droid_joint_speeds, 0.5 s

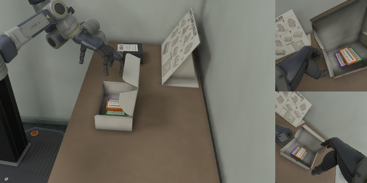R joints 48 90 -81 117 58 -77 62, 481 -125 297, 7 1 -100, 98 16 7, 96, tips 15 -10 123, 21 99 126, 4 105 125, -13 104 122, -28 103 102. L joints 10 20 -36 100 -1 -81 45, 507 57 118, 1 -26 -97, -98 -20 4, 48, tips 15 -16 124, 21 -78 126, 5 -79 125, -12 -79 122, -28 -81 109. Torso joints 640. Base. Camera 766 -1025 895, -10 78 -62, 99 16 4

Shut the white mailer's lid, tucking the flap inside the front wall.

[-0.70, 0.12, 0.03, -1.27, 0.46, -0.09, -0.55, 0.00, 0.000, 0.000, 0.000, 0.000, 0.000, 0.000, 0.000, 0.000, 0.000, 0.000, 0.000, 0.000, 0.000, 0.000, 0.000, -0.03, 0.00, -0.01, -0.03, -0.02, 0.03, 0.04, 0.50, 0.000, 0.000, 0.000, 0.000, 0.000, 0.000, 0.000, 0.000, 0.000, 0.000, 0.000, 0.000, 0.000, 0.000, 0.000, -0.004, 0.000, 0.000, 0.000]
